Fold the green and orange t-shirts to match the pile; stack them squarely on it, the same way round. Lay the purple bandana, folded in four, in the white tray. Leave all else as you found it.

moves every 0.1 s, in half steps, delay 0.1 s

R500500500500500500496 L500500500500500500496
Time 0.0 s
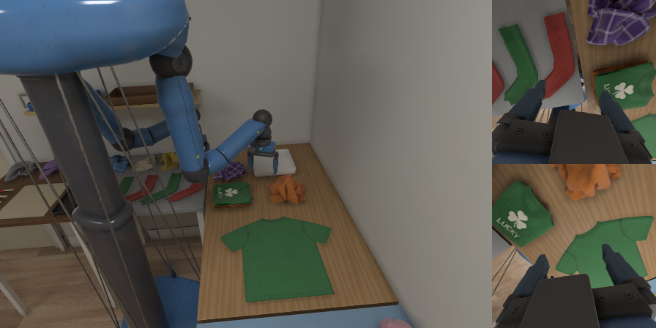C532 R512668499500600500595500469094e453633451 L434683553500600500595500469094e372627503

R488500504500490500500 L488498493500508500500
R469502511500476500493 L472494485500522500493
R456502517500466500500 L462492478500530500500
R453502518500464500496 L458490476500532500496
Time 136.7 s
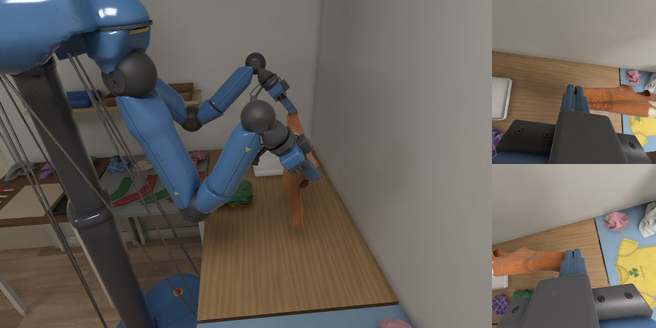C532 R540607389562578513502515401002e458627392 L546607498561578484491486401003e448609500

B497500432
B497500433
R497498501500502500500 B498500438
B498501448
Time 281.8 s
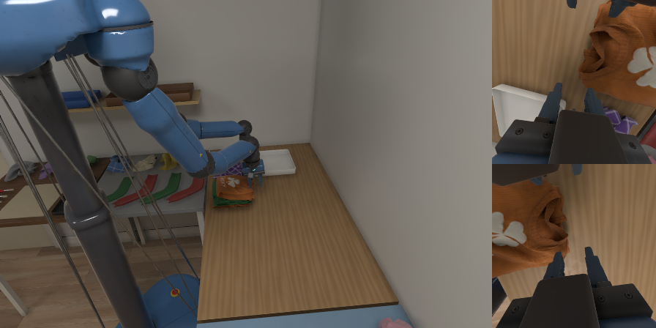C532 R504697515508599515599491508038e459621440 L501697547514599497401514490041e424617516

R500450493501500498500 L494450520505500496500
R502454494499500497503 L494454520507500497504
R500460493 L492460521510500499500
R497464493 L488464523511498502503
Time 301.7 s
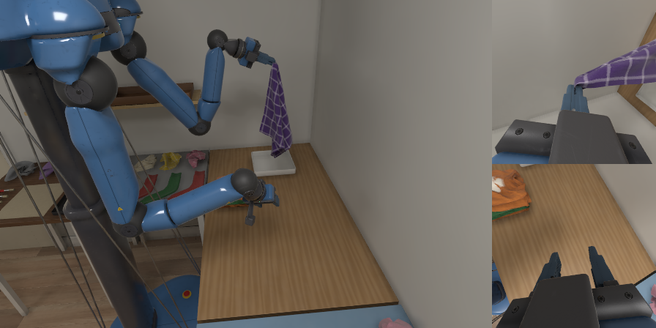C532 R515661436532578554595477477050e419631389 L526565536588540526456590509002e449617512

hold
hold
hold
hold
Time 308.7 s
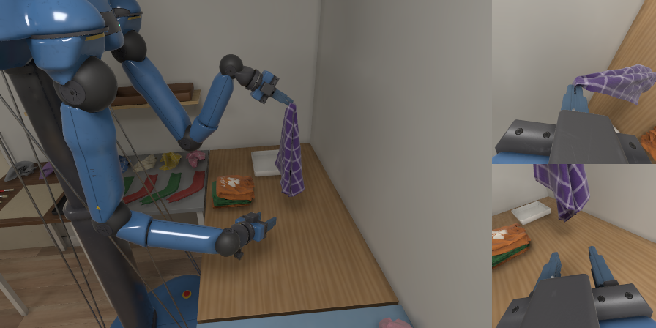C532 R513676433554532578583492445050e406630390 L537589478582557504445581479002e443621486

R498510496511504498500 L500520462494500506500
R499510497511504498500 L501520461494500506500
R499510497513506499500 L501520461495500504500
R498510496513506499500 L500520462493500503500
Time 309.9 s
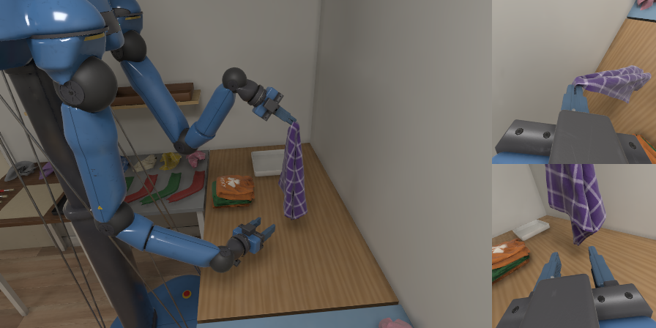C532 R512680432561518578579500439050e407630390 L537598462579562500441575472002e441621481

hold
hold
hold
hold
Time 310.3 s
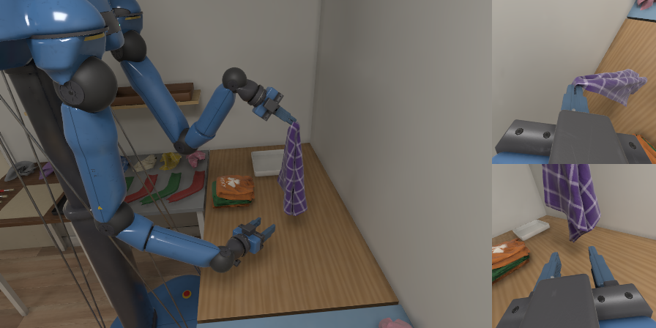C532 R512680431561518578579500439050e407630390 L537598462579562500441576472002e441621481

hold
hold
hold
hold
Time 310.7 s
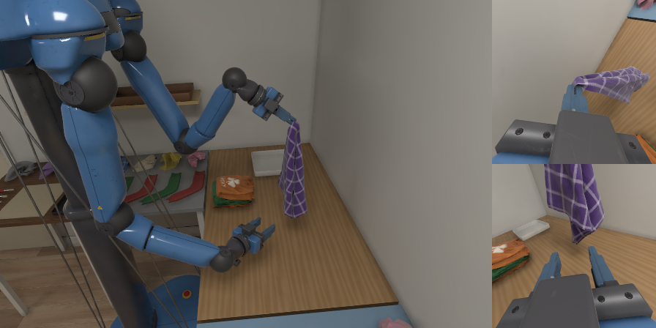C532 R512680432561518578579500439050e407630390 L537598462579562500441576472002e441621481

hold
hold
hold
hold
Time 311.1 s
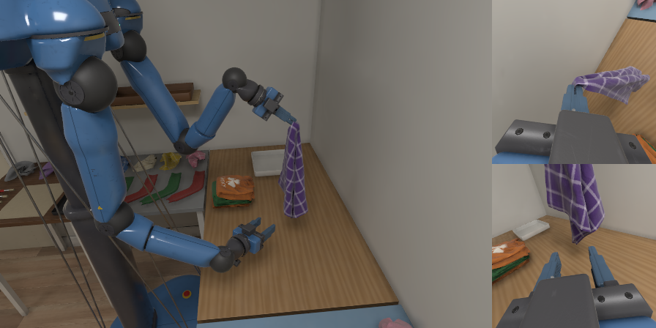C532 R512680432561518578579500439050e407630390 L537598462579562500441576472002e441621481

hold
hold
hold
hold
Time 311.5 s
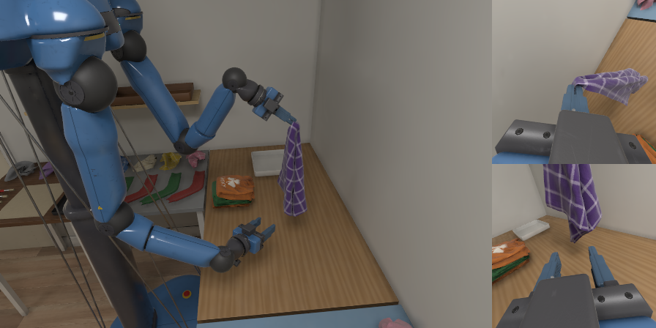C532 R512680432561518578579500439050e407630390 L537598462579562500441576472002e441621481

hold
hold
hold
hold
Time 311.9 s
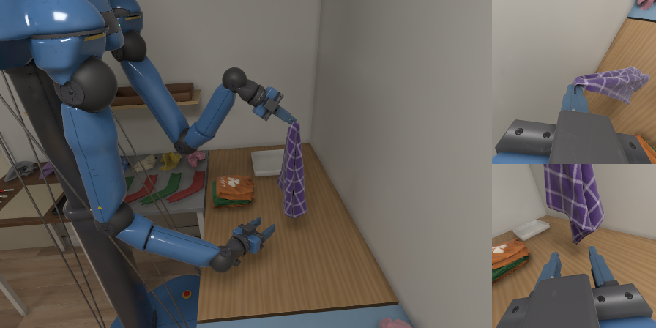C532 R512680432561518578579500439050e407630390 L537598462579562500441576472002e441621481

hold
hold
hold
hold
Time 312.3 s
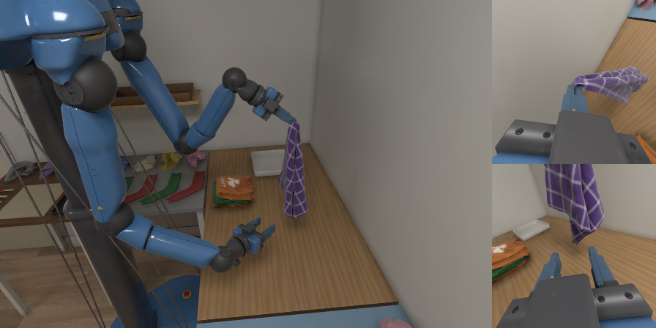C532 R512680432561518578579500439050e407630390 L537598462579562500441576472002e441621481

hold
hold
hold
hold
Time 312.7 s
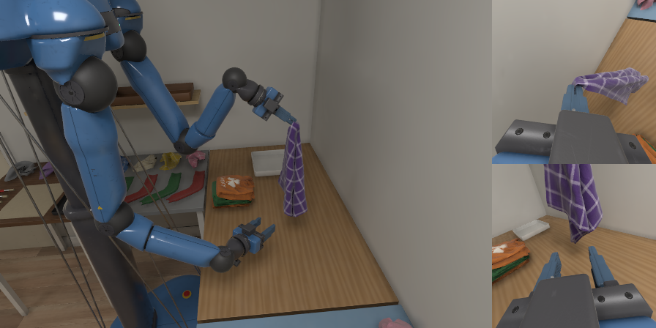C532 R512680432561518578579500439050e407630390 L537598462579562500441576472002e441621481

hold
hold
hold
hold
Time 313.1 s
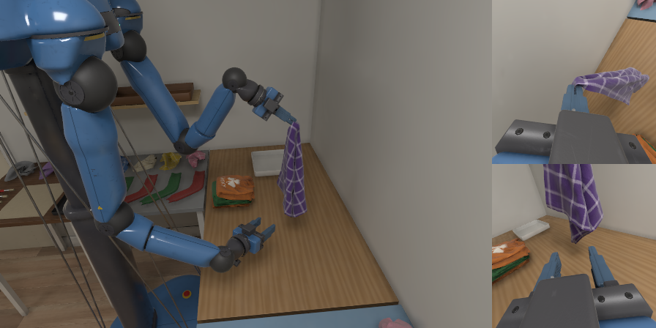C532 R512680432561518578579500439050e407630390 L537598462579562500441576472002e441621481

hold
hold
hold
hold
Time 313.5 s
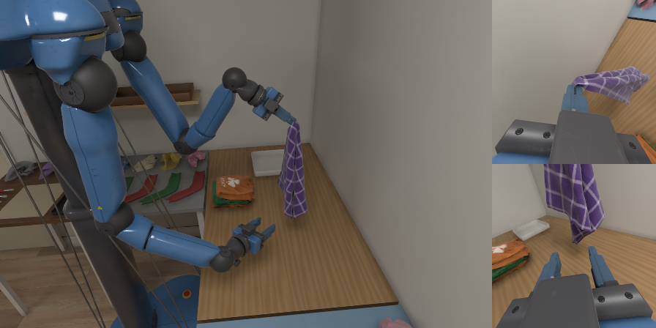C532 R512680432561518578579500439050e407630390 L537598462579562500441576472002e441621481

hold
hold
hold
hold
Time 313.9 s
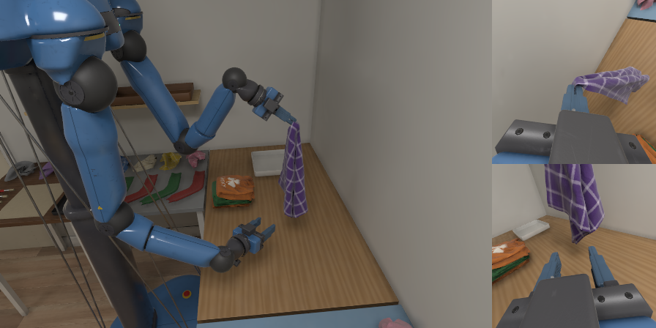C532 R512680432561518578579500439050e407630390 L537598462579562500441576472002e441621481

hold
hold
hold
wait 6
L499500502496490500500
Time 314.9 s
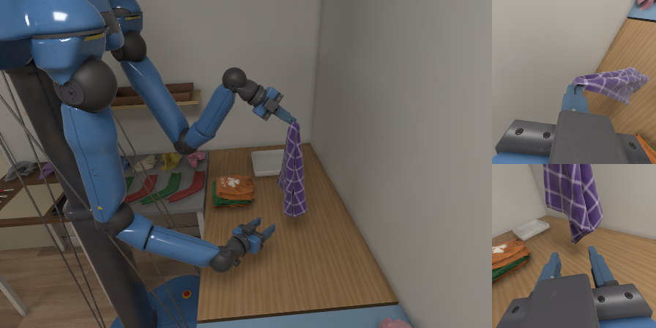C532 R512680432561518578579500439050e407630390 L537598462579562500441576472002e441621481

L501502503493482500500
L501502503490480501500
L500502504488478500500
L500504504490478501500
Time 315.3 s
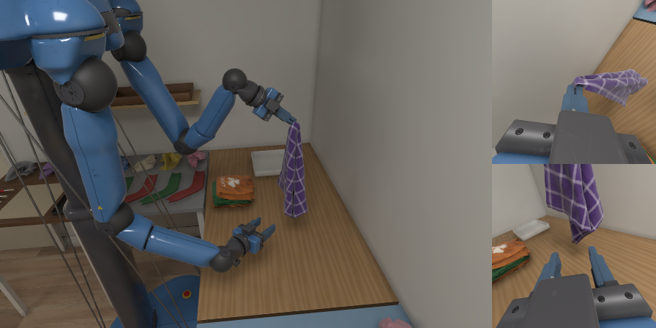C532 R512680432561518578579500439050e407630390 L537598463578562506445573460002e441621480

L498504503490478501500
L498504503490478501500
L500504504490478501500
L500502504489478498500
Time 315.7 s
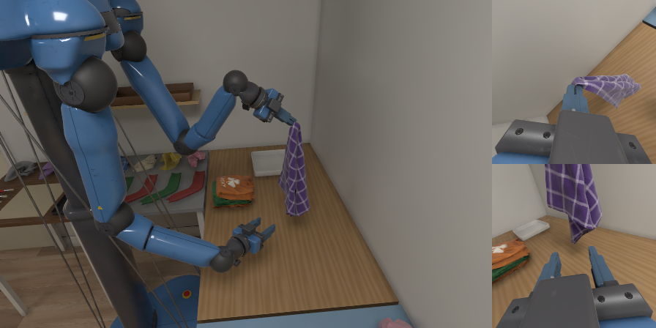C532 R512680432561518578579500439050e407630390 L537599464576563515453569446002e442620478

L498502503489478498500
L498504503490480501500
L500504504490480501500
L500502504488478500500
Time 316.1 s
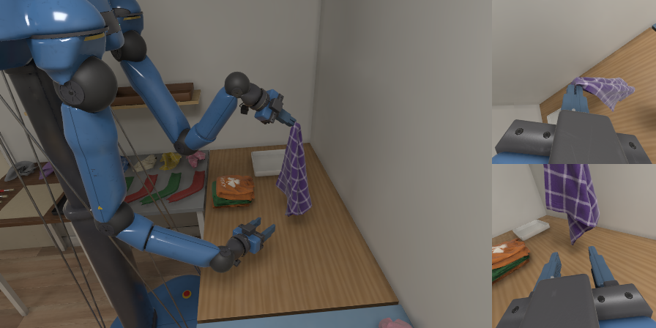C532 R512680432561518578579500439050e407630390 L536600465574564521462565435002e443619477

L498502503488478500500
L497504505490478501500
L500504504490478501500
L498502503490478501500
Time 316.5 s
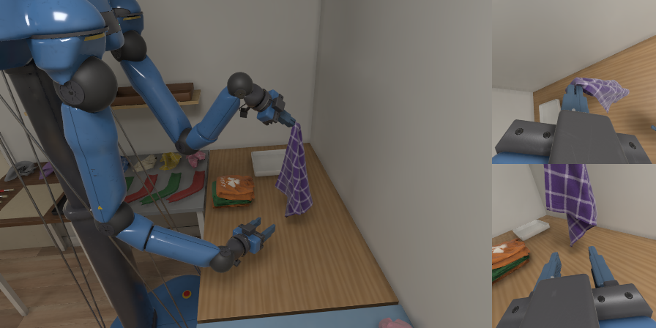C532 R512680432561518578579500439050e407630390 L536601466570566528474559424002e445618475

L498502503490480501500
L498504503490480501500
L500504504489478498500
L498502503490478496500
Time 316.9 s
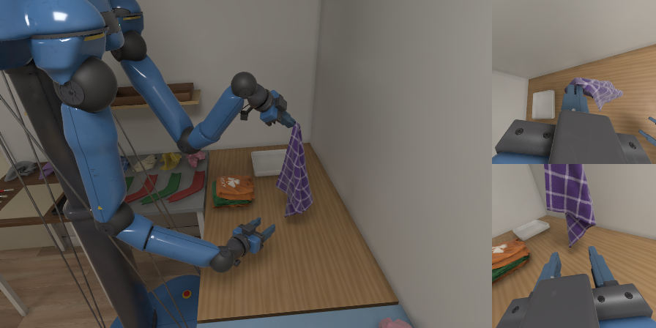C532 R512680432561518578579500439050e407630390 L536602466564569533487553416002e447616473

L498502503492480495500
L500502504493482493500
L500502504493480493500
L501502503492480495500
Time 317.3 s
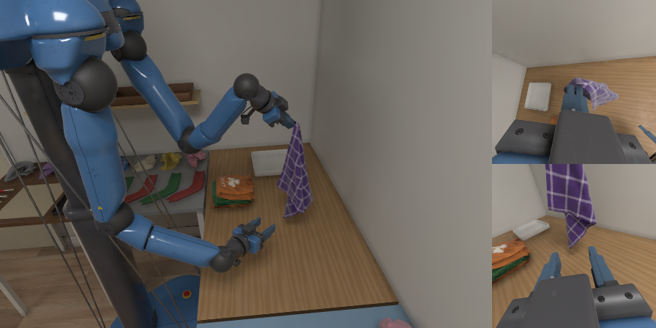C532 R512680432561518578579500439050e407630390 L536602468561569539504547412002e448616472

L501502503492480495500
L498502503493480493500
L498502503493482493500
L500502504493482493500
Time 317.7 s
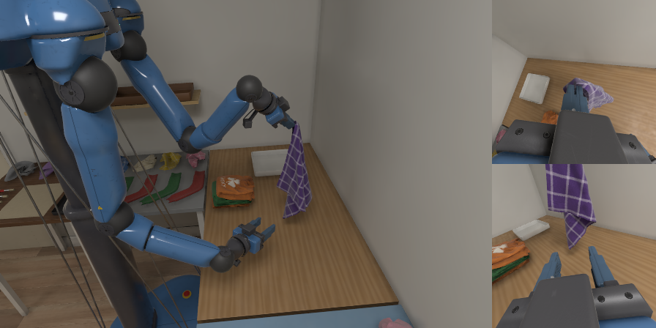C532 R512680432561518578579500439050e407630390 L536603468558568544520541411002e448615471

L500502504492480495500
L498502503492480495500
L498502503493480493500
L499502502493480493500
